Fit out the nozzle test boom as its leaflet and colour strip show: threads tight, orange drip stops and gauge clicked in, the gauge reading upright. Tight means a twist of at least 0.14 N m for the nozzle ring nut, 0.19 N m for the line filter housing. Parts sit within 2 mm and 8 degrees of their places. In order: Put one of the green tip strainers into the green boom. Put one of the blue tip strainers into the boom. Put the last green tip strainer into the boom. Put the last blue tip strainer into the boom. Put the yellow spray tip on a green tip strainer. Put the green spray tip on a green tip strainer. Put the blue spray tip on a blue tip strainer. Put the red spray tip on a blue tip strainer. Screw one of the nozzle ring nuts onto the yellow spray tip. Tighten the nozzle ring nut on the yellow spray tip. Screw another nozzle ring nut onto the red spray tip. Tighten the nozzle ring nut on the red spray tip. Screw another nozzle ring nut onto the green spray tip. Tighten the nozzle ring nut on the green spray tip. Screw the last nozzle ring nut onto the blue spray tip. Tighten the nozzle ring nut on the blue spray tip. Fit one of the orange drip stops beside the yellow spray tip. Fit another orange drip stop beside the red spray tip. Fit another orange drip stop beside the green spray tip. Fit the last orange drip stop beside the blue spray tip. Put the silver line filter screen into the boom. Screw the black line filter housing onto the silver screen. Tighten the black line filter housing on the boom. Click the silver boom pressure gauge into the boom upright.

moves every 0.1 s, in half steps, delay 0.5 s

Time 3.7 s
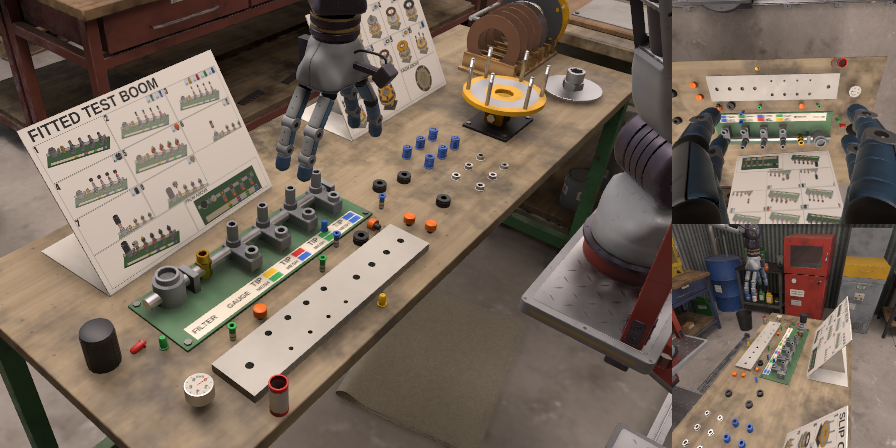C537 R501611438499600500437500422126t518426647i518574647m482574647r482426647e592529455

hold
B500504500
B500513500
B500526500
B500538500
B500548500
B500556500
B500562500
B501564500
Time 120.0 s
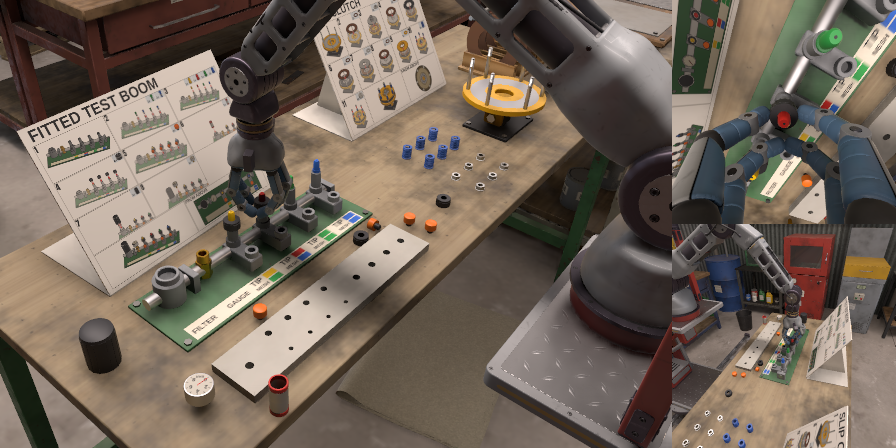C537 R471672485500600500600500503027t519479647i518521647m482507642r482494642e527541450

R507498517500386500500t500501500m500510502r500490502
R503500516500386500500m500506502r500494502
R499500517498386501500
R497500518498386501500
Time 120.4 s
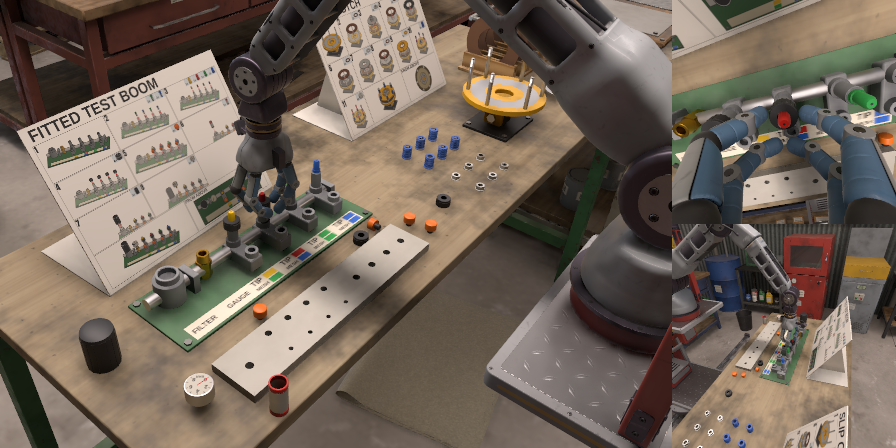C537 R475672487500600500555500583039t519472646i518527647m482517644r482483644e528540451

R494500514500386500500m500501500r500499500
R490500514501386502500
R487502512498386501500
R486500509498386501500
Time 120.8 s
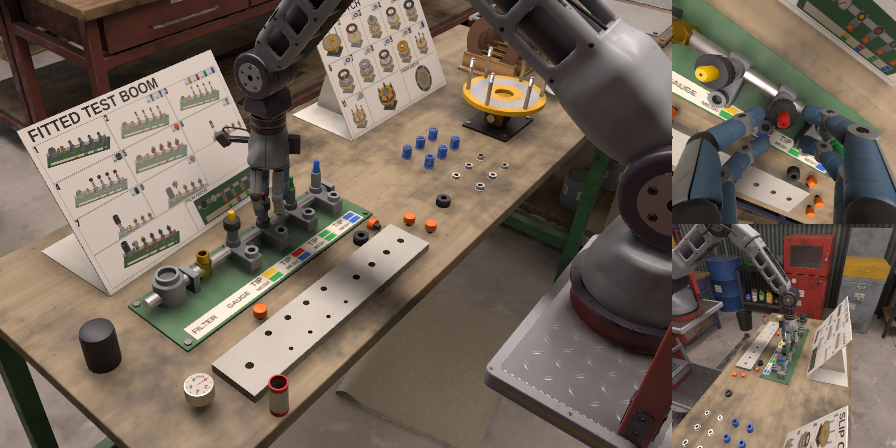C537 R475672490500600500484500599037t519474646i518527647m482525646r482475647e529541453

R483500505500386500500t500501500i500498500m500498500r500502500
R484500501500386500500t500505500i500494500m500495500r500505500
R483502499500392500500t500508500i500491500m500491500r500509500
R489500497500430500500t500510500i500489500m500490500r500507500
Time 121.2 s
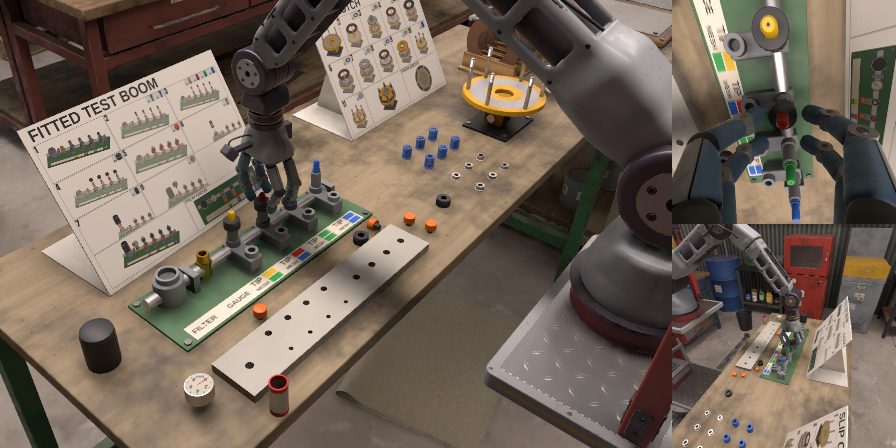C537 R474672493500600500415500553037t519474646i518527647m482526647r482474647e528543454

R496500499500470500500t500499500i500494500m500495500r500505500
R500500500500494500500t500502499i500497499
R502500499500512500500t500514494i500480491m500484493r500517493
R509500501500550500500t500527488i500464481m500468482r500533482
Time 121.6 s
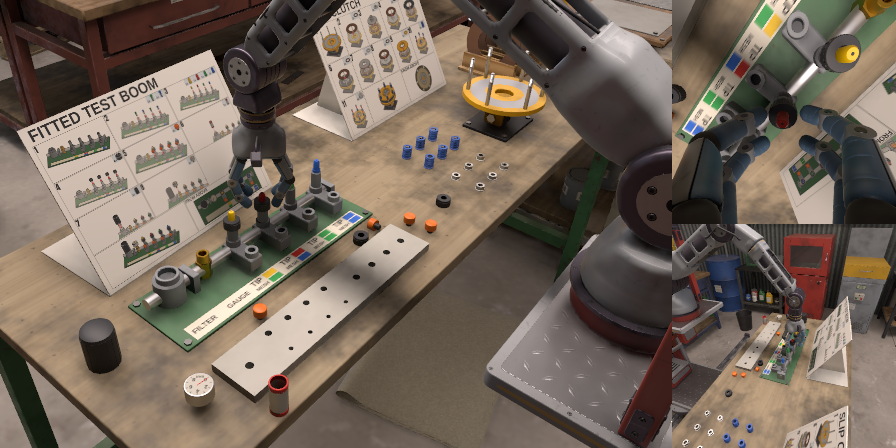C537 R470672494500600500404500473028t519478647i518522647m482522647r482479647e527545454

R513500502500586500500t500535481i500454469m500460472r500540472
R516500499500604500500i500455471m500470479r500530479
R516500497500606500500i500454470r500530479
R515498493500606500500t500533482
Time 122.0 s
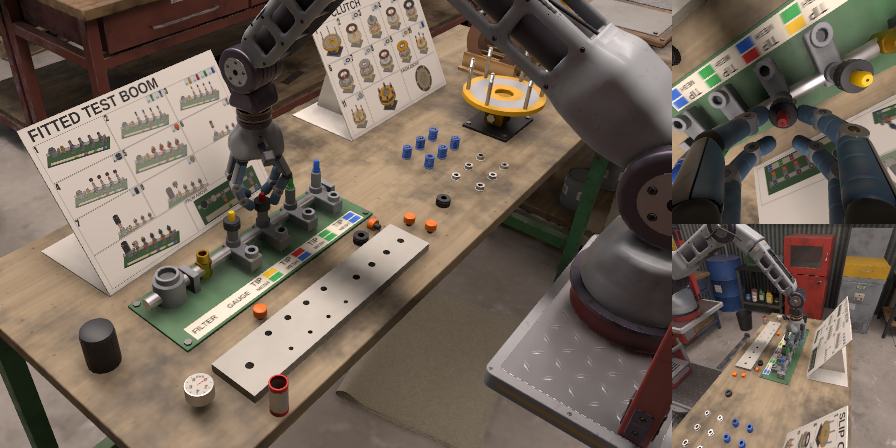C537 R470672494500600501407501464025t519479647i518520647m482514646r482486646e526545454

R512498492500608500500
R511498488502608499500
R508498487502608499500
R504500486500606500500
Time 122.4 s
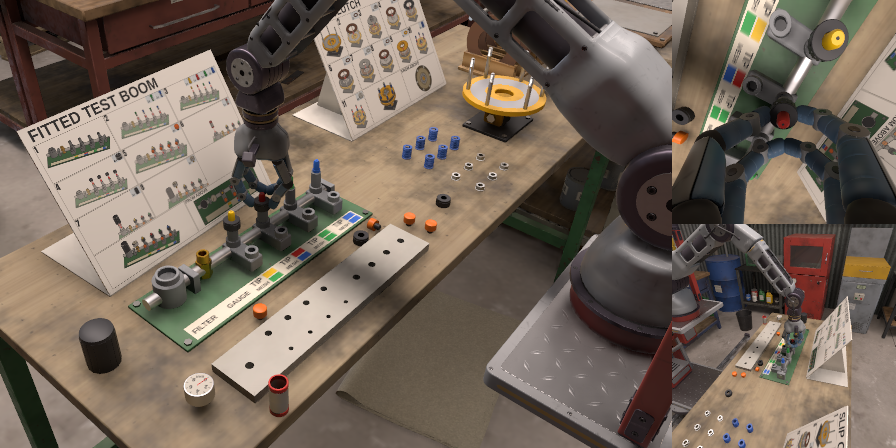C537 R473672494500600500409500542022t519481646i518519646m482505641r482495641e528544454

R502498485500606500500
R499498484500608500500
R495500485500608500500
R491498486500608500500
